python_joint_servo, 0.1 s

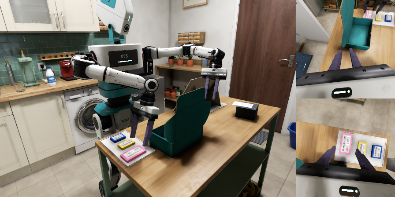R joints 90 17 -107 74 -97 89 144, 534 -170 74, 2 -34 -94, -100 -8 0, 84. L joints 98 49 -102 71 -56 63 -53, 613 241 201, 24 -53 -82, -91 -41 0, 32. Torso joints 400. Base. Camera 1119 -525 504, -77 55 -32, 59 80 -4
right.servo_j([1.577, 0.294, -1.874, 1.297, -1.689, 1.561, 2.507])
right.gripper.move(0.084)
left.servo_j([1.707, 0.862, -1.777, 1.235, -0.973, 1.092, -0.922])
left.gripper.move(0.032)
torso.move(0.400)
base.move(0.000, 0.000, 0.000)

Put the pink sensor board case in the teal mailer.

right.servo_j([1.557, 0.311, -1.889, 1.294, -1.711, 1.536, 2.500])
